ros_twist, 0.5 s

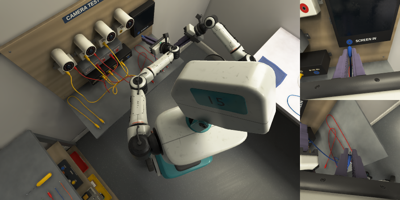R 607 -186 145, 19 54 -82, -28 -77 -57, 11. L 709 5 168, 84 41 -34, 44 -90 0, 11. Base. Camera 2 248 1038, 31 -15 -94, -32 -95 4

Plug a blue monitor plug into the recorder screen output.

right_twist: {linear: {x: 0.000, y: 0.000, z: 0.000}, angular: {x: 0.00, y: 0.00, z: 0.00}}
right_gripper: {position: 0.000}
left_twist: {linear: {x: 0.018, y: 0.007, z: 0.000}, angular: {x: -0.02, y: 0.04, z: 0.00}}
left_gripper: {position: 0.000}
cmd_vel: {linear: {x: 0.000, y: 0.000}, angular: {z: 0.000}}
